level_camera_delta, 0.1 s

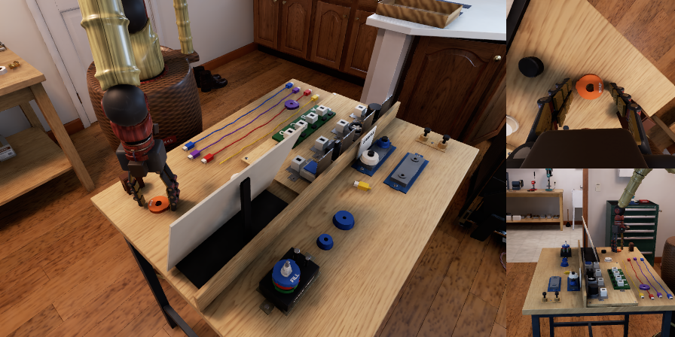R -248 589 517, -1 100 1, -100 -1 3, 72. Base. Camera 612, -1 68 73, 100 1 0

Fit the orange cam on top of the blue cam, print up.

R500500500500499499468 B500500500
